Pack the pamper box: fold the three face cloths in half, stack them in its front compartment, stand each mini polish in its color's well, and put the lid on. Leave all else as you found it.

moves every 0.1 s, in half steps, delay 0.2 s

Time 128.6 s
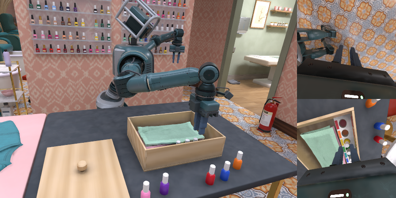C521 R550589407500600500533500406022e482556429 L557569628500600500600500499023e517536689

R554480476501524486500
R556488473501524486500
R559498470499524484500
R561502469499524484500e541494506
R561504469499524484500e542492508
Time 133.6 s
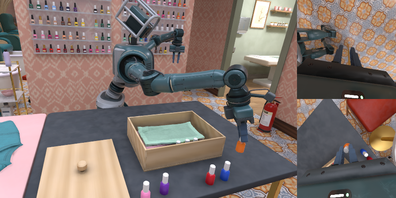C521 R583584391531595496486500401015e506554433 L557569628500600500600500499023e517535689

R457486531500474500500
R453494535501474501500
R450496534501474501500
R452498536501474501500
R452496536501474499500
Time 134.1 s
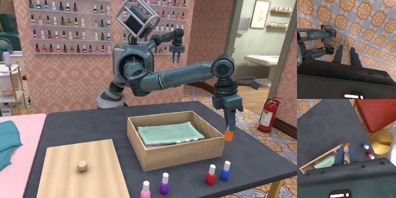C521 R573579398531595501506500400015e496554430 L557569628500600500600500499023e517535689

R452498536501474499500
R453506532501474501500e455510498
R460516528501476501500e459512499
R472532520501484501500e463510501
R484544512e466504501
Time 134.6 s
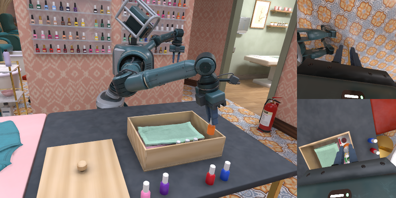C521 R561579407530595509529500404015e481555429 L557569629500600499600500499023e517536689

R493550504e474504502
R499544501e483502499
R500534500e489502499
R500520500e492502500
R499510499e497502500
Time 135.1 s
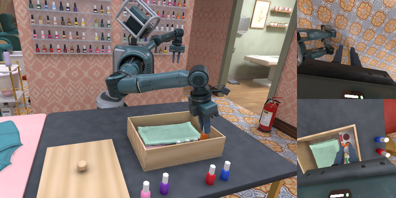C521 R558590410529595510533500406015e474557430 L557569628500600500600500499023e517536689

R501504499
hold
R500500500
hold
hold
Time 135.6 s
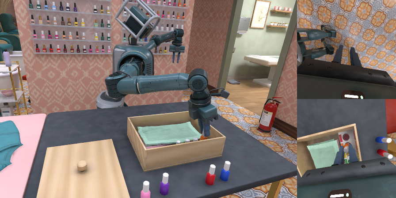C521 R558592409529595510533500406015e474557430 L557569628500600500600500499023e517536689

hold
R500504500
R499508499
R499514499
R500518500
R500518500
R500518500
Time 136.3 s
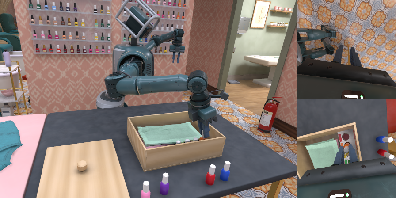C521 R558594409529595510533500406015e473557430 L557569628500600500600500499023e517536689

R500516500
R500518500
R499518501
R499518501
R500512500
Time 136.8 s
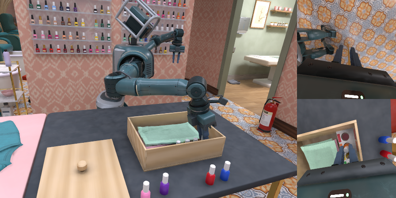C521 R558599409529595510533500406015e472557430 L557569628500600500600500499023e517536689

R500508500
hold
hold
R500504500500500500510
R500504500500500500507
hold
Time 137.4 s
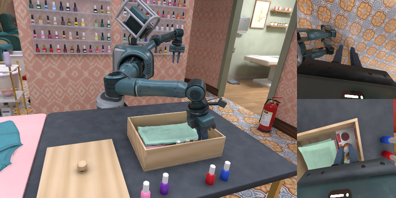C521 R558601409529595510533500406015e472557430 L557569629500600499600500499023e517536689

hold
hold
hold
R500490500
R500474500
R501454499
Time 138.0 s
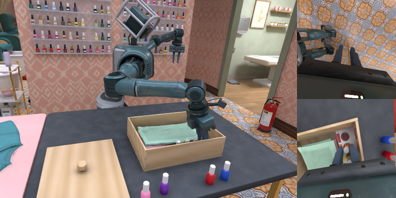C521 R558601409529595510533500406022e472557430 L557569628500600500600500499023e517536689

R501436499
R501442501
hold
R499494499
hold
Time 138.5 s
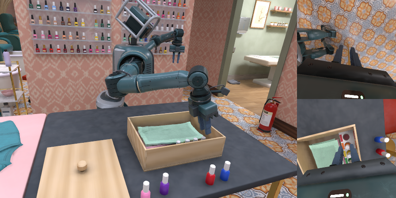C521 R558589409529595510533500406022e474556430 L557569629500600500600500499023e517536689

R500500500
R500494492500506500510
R499482472500520500500
R496478455500530500500
R497484449500532500500
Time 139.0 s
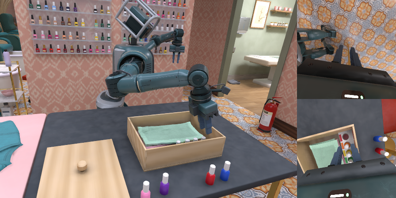C521 R558588408529595509530500405032e474556430 L557569628500600500600500499023e517536689

R497494443500532500500
R496500442500534500500
R496504439500534500500
R497504440497532500500
R496504439497532500500
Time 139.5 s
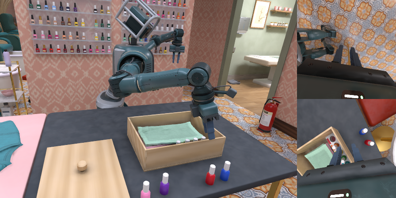C521 R557585394531595501501501400032e477556429 L557569628500600500600500499023e517536689

R494504440500534500500
R494508443500534500500
R494512446499532501500
R496520455497530500500
R497528464499528499500
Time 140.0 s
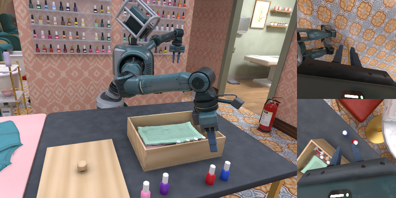C521 R555587378530595492471501404032e483555429 L557569628500600500600500499023e517536689

R497530476500522500500
R496522484500514500500
R500512492499508501500
R499504496
R500502500
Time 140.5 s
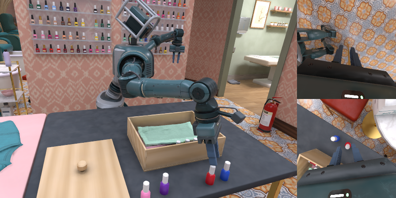C521 R555593371527595486453500412032e486556429 L557569628500600500600500499023e517536689

hold
hold
hold
R500516500
R500532500
R500536500
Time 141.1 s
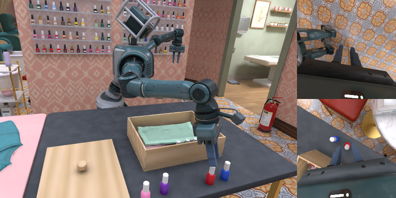C521 R555594371527595485452500412032e486556429 L557569628500600500600500499023e517536689

R500528500
R501524501
R501522501
R500514500
hold
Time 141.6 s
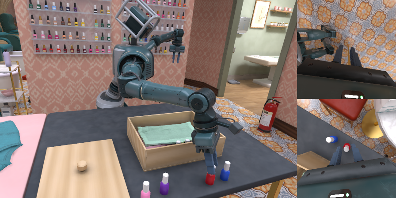C521 R555601371527595485452500412032e485556429 L557569628500600500600500499023e517536689

hold
hold
R500500500501500499496
hold
R500500500500500500496
hold
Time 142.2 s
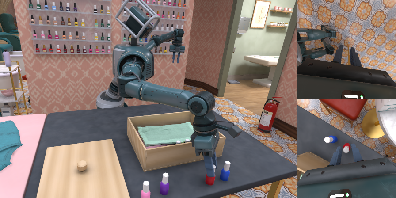C521 R555603371527595485452500412028e485556429 L557569628500600500600500499023e517536689

R501500501500500500496
hold
R500500500500500500496
hold
R500500500500500500496
